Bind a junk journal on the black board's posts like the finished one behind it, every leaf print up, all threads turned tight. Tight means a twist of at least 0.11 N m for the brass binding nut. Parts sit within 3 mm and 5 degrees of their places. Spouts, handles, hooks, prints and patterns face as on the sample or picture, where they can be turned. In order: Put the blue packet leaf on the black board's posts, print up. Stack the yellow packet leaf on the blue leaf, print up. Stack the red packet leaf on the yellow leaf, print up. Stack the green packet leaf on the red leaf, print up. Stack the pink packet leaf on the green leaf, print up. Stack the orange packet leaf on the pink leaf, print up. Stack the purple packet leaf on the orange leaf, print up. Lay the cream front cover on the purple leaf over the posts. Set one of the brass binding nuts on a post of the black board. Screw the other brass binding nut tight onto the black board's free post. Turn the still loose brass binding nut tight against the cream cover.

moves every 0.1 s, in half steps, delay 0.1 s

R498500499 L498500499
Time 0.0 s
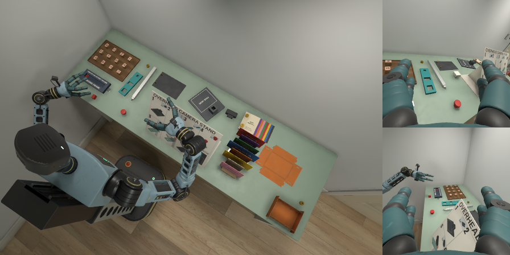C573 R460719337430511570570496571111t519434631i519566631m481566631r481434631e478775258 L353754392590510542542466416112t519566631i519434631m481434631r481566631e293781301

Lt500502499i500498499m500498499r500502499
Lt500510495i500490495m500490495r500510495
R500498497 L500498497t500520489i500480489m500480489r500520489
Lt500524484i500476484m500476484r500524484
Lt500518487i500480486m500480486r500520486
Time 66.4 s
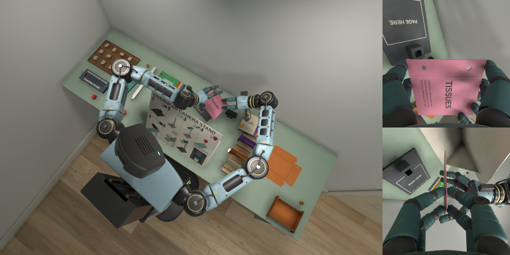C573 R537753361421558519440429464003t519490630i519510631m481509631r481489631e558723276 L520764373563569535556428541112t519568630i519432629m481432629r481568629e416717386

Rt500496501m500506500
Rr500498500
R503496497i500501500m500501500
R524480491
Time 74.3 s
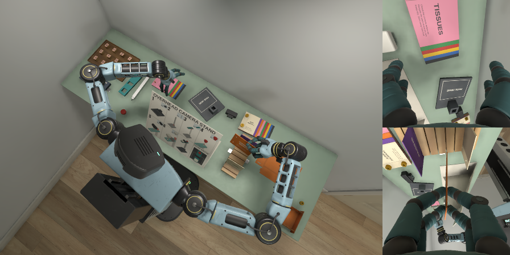C573 R563750310445579525440483422000t519494631i519507631m481506631r481493631e565720226 L471777403525594522565467569112t519576625i519424625m481424625r481576625e382719382

R433504622472524529500 L602422401522522472500
R433506622472524529500 L601424400522522472500
R435508624474526530500 L601422400524522473500e565472517
R433508625474526530500 L601422400524520473500e578466515
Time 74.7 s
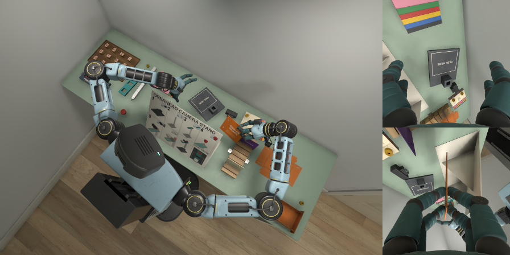C573 R552750330435573520435460435000t519494631i519507631m481506631r481493631e567720246 L489764387542586530566448555112t519576625i519424625m481424625r481576625e390715384

R433508625472526532500 L601424402524520473500e586464511
R432508624471526530500 L606436409522520472500e597466505
R435510621472524529500 L608454425520518475500e602478502
R441508608475522526500 L599494459514514481500
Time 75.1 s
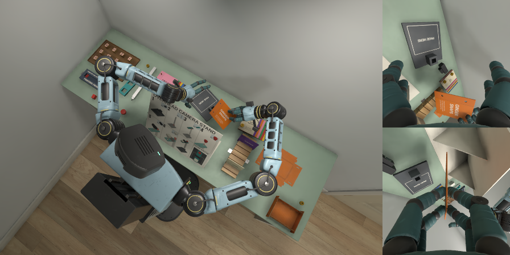C573 R542751351425564518436439452000t519494631i519507631m481506631r481493631e563721267 L506753372557574536562433541112t519576625i519424625m481424625r481576625e406709385

R450506591480520523500 L580528493
R466504560488514514500 L550536509
hold
R492502509499504502500
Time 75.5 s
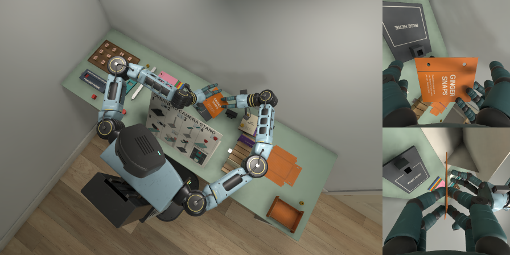C573 R535752363421558519439429463000t519494631i519507631m481506631r481493631e557723278 L517757372562570536560429536112t519576625i519424625m481424625r481576625e415711385

R496500499
hold
hold
hold
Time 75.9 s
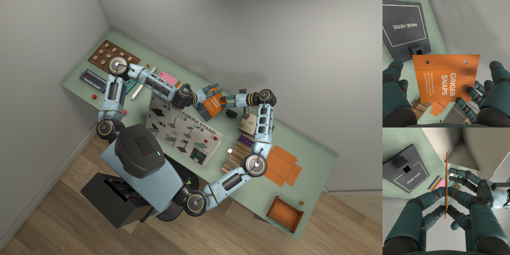C573 R535752363421558520439429464000t519494631i519507631m481506631r481493631e557723279 L517757371562570536560428536112t519576625i519424625m481424625r481576625e415712386

L515516508497502500500
L527530515493504499500
L525528514
L515518508
